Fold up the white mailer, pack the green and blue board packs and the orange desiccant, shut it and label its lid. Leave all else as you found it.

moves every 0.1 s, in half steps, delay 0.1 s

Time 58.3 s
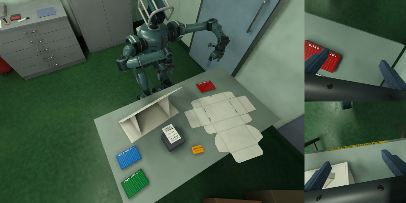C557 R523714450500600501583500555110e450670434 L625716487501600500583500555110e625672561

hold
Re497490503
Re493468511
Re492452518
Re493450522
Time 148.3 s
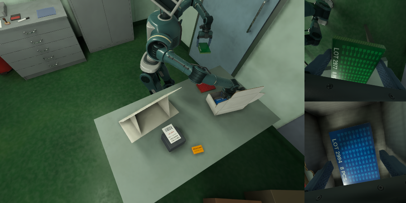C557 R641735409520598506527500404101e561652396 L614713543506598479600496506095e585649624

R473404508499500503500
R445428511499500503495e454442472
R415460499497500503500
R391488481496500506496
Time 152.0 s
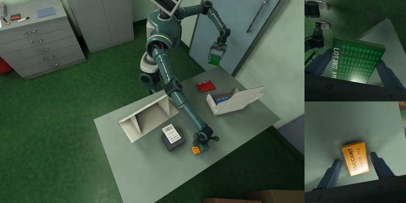C557 R572747319503599488525488404056e527663378 L637720507492598481592500461095e613652583

R500504489
R500478489
R500444494
R499406504497498499492
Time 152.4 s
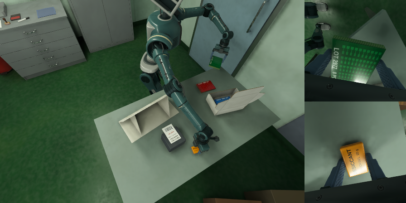C557 R573745317503599487525487404045e524660377 L639721504491598481591500459095e613652582

R502388518498496501500
R511410554500484500500 L500498500
R518446591500472500500
R524474615501466502500
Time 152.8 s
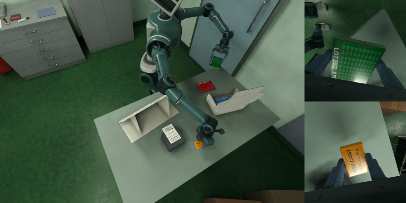C557 R574725325505599486533485407045e510652375 L639721504491598481591500459095e613652582

R527486622503462501500
R527494624503462501500
R525496625502462499500
R526494627502462499500
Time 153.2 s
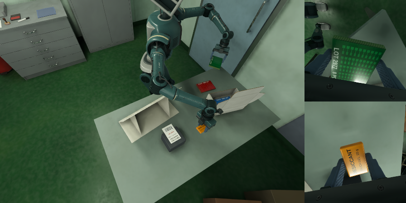C557 R580722351508599488557486419045e503652375 L639721504491598481591500459095e613652582

R524494627501462502500e509490501
R526494627501462502500e522482501
R527494624503462501500
R525494625503462501500
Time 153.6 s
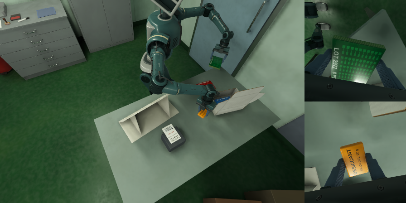C557 R585720378511599490577486438045e507650375 L639721504491598481591500459095e613652582

R525494625500462500500
R525494625500462500500
R527494624502462499500e572476512
R527494624502462499500e581470520
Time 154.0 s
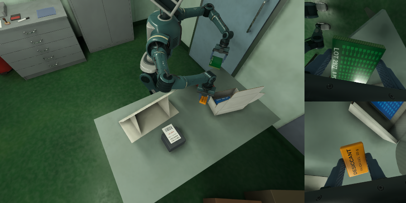C557 R591719405513599494592486463045e520646376 L639721504491598481591500459095e613652582

R525492625500462500500
R525492625500462500500
R524494621502464499500
R520494603502468499500
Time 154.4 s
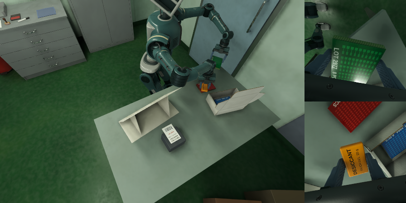C557 R596717431514599498598486490045e539641383 L639721504491598481591500459095e613652582

R516494581502476499500
R510498545500486500500e536490523
R503500514
hold
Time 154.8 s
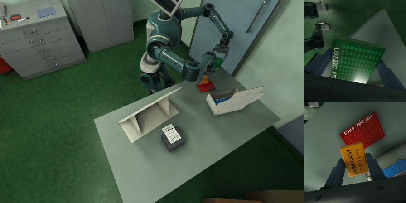C557 R599717446514599500599486505045e548639388 L639721504491598481591500459095e613652582

hold
hold
hold
B501501498
B503503490
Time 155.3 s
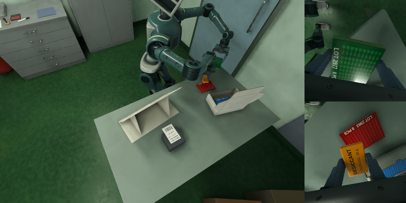C557 R599717445514599500599486505045e548639388 L639721504491598481591500459095e613652582

B506507480
B510511469
B514514459
B517517449
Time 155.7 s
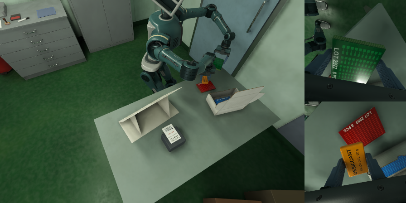C557 R598717442514599499599486498045e542639388 L642721498490598482588500453095e624652575

B520520441
B522522434
B524523429
B526525424
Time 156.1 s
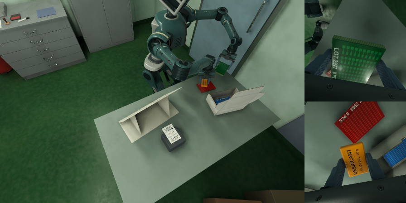C557 R595717433514599497597486480045e530639390 L648721480487598484578500437095e646652558

B527526421
B528526420
B527526420
B527525421
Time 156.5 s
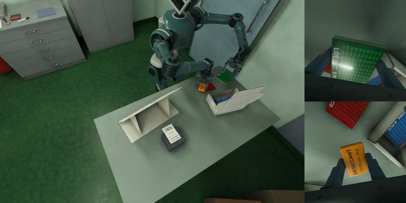C557 R589717422513599494589486458045e515639396 L652721455483598487561500421095e668652532

B526525424
B524523429
B522521435
B519519443
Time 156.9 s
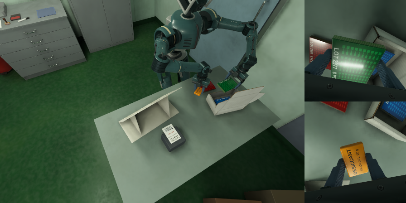C557 R581717413511599491578486439045e503639404 L649721432481598492542500409095e682652504

B516517451
B513514460
B510510469
B507507480
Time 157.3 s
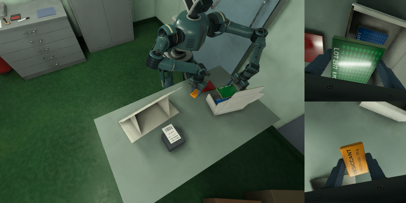C557 R575717409509599490568486428045e498639410 L646721418480598494529500404095e687652487

B503503491
hold
hold
hold
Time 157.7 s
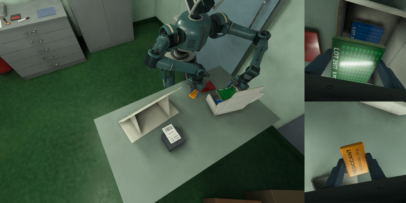C557 R574717408509599489567486427045e497639411 L644721415480598495526500404095e688652485

hold
L523514481
L541532466500498500500
L531562474
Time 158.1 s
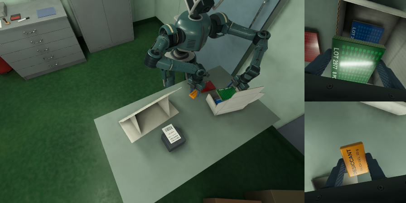C557 R574717408509599489567486427045e497639411 L648723413480598495527500404095e687655483

L509580490498498501500
L500578500e494536494
L500560500e494526494
L500536500e493516492
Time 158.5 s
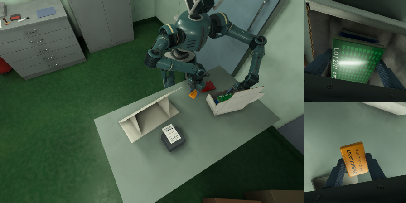C557 R574717408509599489567486427045e497640411 L650739410480598494528500404095e685663481

L500516500500500500510
L498504501500500500507
hold
L500500500
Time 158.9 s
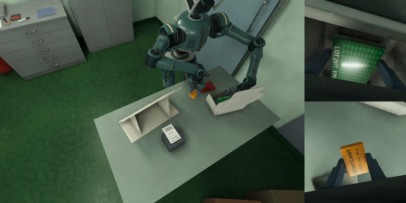C557 R574717408509599489567486427045e497639411 L650742410480598494528500404102e684664481

hold
hold
R504500501 L500494500
R530502502503506501500 L501470502
R561504504503512501500 L501438502
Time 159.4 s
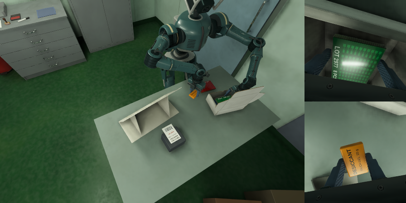C557 R575717408509599489566486426045e500639410 L650741410480598494528500404102e685662481

R592506508505518502500 L498408507
R612508509505522502500 L502396516500496500493e519446525
R620508510505522502500 L525416534501474502500e532452548
R622508510505522502500e627514506 L554450549502448506490e543470574
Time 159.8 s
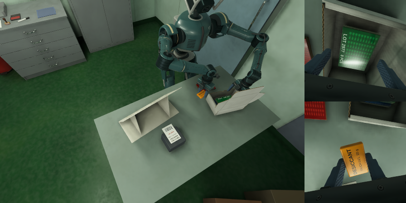C557 R595718410505600492556491417045e524641407 L650722413480598493531499405095e689652487

R622508510507524502500e625516517 L573474555503432508500e550484586
R625506511506524500500 L581480548501426508492
R620510510505524502500 L583490547501426510500
R617508507505522502500 L584486544501426508492
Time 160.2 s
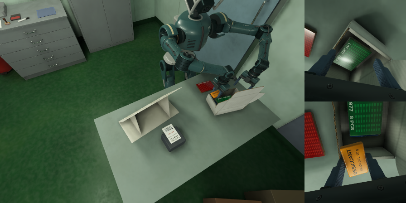C557 R621720412502600497540496409045e551646413 L666716424481597484573503432080e699650506

R601508509504520501500 L584486546503424508500
R576506505503516501500 L583486547503424508493
R542502500 L583486547503426508500e510494575
R515500499 L583484547501428508495
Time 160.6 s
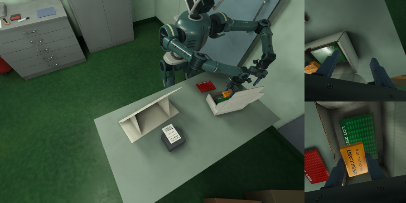C557 R641722414499600500528500404045e568652422 L684713434487596475598509481065e702650523

R499500498499500498500 L571486538500438506500
L553490530502452506500
L531496516501474504500
hold
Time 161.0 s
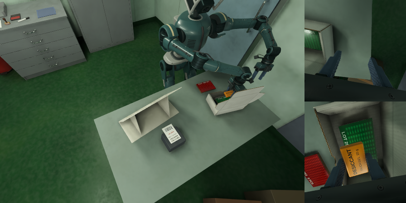C557 R641722413500600500528500404045e568652422 L698710441493595471596514522060e702651532

L500500500502498499500
hold
hold
R504512486
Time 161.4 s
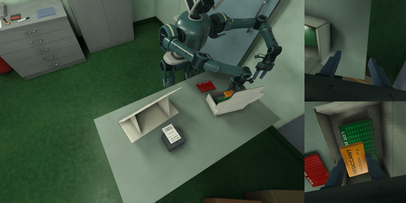C557 R641722413500600500528500404045e568652422 L698710442494596472596514524060e702651532

R508526474
R506550481
R504568492
R500566500
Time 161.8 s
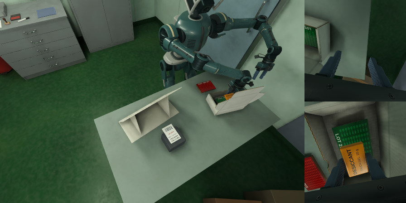C557 R642730410500600500528500404045e571659424 L698710442494596472596513524060e703651532

R500552500
R500530500
R500514500500500500518
hold
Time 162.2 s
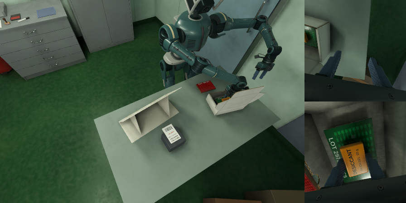C557 R642739410500600500528500404045e572663425 L698710442494596472596513524060e703651532

hold
R500500500
hold
hold
R500494500 L499500496499502498500
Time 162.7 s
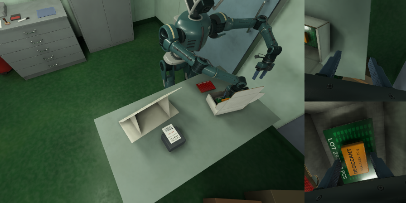C557 R642739410500600500528500404063e572663425 L698710442494596472596513524060e702651532

R500468500 L492494477497508492500
R498436501 L483488453495516487500
R489408510500494500500 L477482430493524481500
R473400520497484503500 L472480415491528476500e491476427
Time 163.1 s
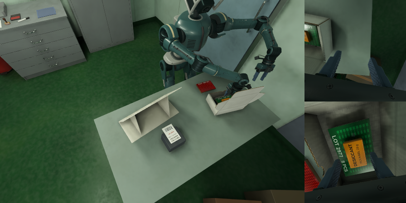C557 R642727411500600500529500404063e569655422 L695708433499595469599505513060e702649524

R447422506492458507500 L469476407491530474500
R423452487489436512500 L469476407491530474500
R410470475486424515500 L474480420492524477500
R410472473486422515500e426452471 L479484440494518483500
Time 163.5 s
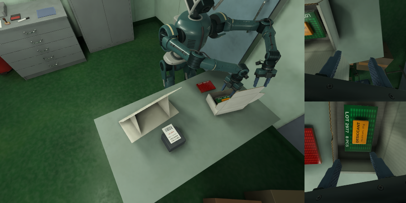C557 R627714409495599490565496424063e556644415 L689704413509592463599487492060e698645507

R410472475486422515500 L489490468497510491500
R412470474486422514500 L497496491499504496500
R414472473486422514500
R416470473485422516497
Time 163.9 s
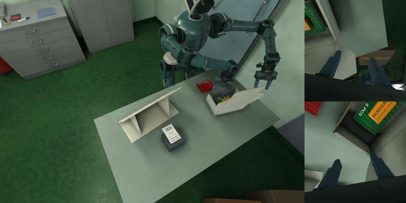C557 R608708404496597476596498474063e538635410 L687702409511591461598482488060e697644504

R426474471485424516500 L500500500
R446478466486424515500
R484484455486422515500
R520492442486424514500e492496501
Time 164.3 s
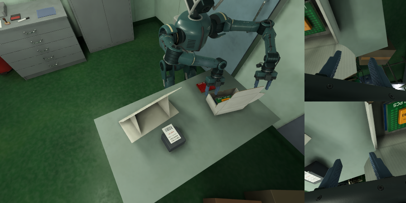C557 R597703396503594465595508531060e523631410 L687702409511591461598482488060e697644504

R537498444488436513500e511500500
R539500454491450510500
R523502475494472506500
R510500492496490501500
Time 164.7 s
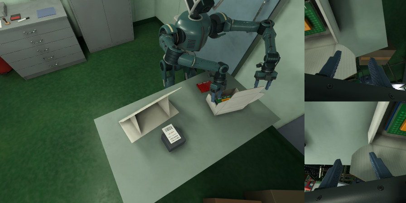C557 R604703386511592461577517562060e526632409 L687702409511591461598483488060e697644504

hold
hold
R504510488502500499500 L494512483503500501500
R508522476504500501500 L489522468
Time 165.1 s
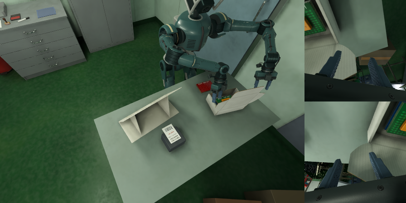C557 R605704386511591461576517562060e526633409 L687703408511592461598483488060e697644502

R511528471507500502500 L486528460504500501500
R514524474 L487526462504500501500
R522514490 L478514474503500501500
R525504506500502500500 L473504489
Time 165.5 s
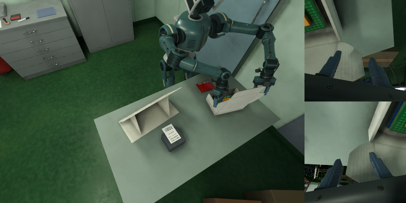C557 R608709381510593464576516563060e530637409 L683708401510593464598484487060e693646493

R517498524501506497500 L474498511496494501500
R506496536502510495491 L474498528493490505491
R507494544501516491500 L470496530490484508500e513488531
R511494543502522489479 L468494524486480509480e513492529
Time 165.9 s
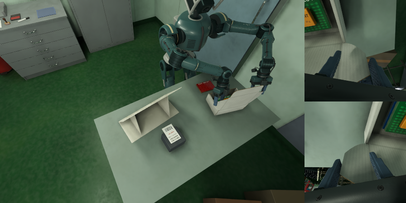C557 R609708387510593464582513556053e531636409 L680707405512591461599486497053e695645498

R515496537504526488500 L467496520484474510500e511498524
R515498531504530486482 L469496515485470512482
R518496527504530486500 L468496511486472514500
R521498524505530490482 L468498505488474513482
